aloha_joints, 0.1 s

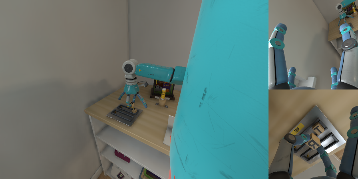R joints 8 49 -7 99 -131 98 100, 373 -467 70, -1 -1 -100, -6 100 -1, 23, tips 0 -18 123, 88 0 115, 0 18 123, -88 0 115. L joints 11 42 20 115 -64 72 -127, 410 291 410, 36 -93 -7, -92 -37 11, 126, tips 0 73 123, 73 0 123, 0 -73 123, -73 0 123. Torso joints 608. Base. Head -59 25. Camera 124 -79 375, 47 -78 -42, -86 -51 0
[0.186, 0.728, 0.352, 2.003, -1.122, 1.262, -2.224, 1.00, 0.000, 0.073, 0.123, 0.073, 0.000, 0.123, 0.000, -0.073, 0.123, -0.073, 0.000, 0.123, 0.138, 0.848, -0.124, 1.727, -2.282, 1.718, 1.752, 0.18, 0.000, -0.018, 0.123, 0.088, 0.000, 0.115, 0.000, 0.018, 0.123, -0.088, 0.000, 0.115, 0.608, 0.000, 0.000, 0.000, -1.030, 0.437]

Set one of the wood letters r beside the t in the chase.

[0.187, 0.728, 0.352, 2.002, -1.121, 1.263, -2.225, 1.00, 0.000, 0.073, 0.123, 0.073, 0.000, 0.123, 0.000, -0.073, 0.123, -0.073, 0.000, 0.123, 0.143, 0.834, -0.130, 1.707, -2.296, 1.706, 1.766, 0.06, 0.000, -0.015, 0.122, 0.088, 0.000, 0.115, 0.000, 0.014, 0.122, -0.088, 0.000, 0.115, 0.608, 0.000, 0.000, 0.000, -1.030, 0.437]
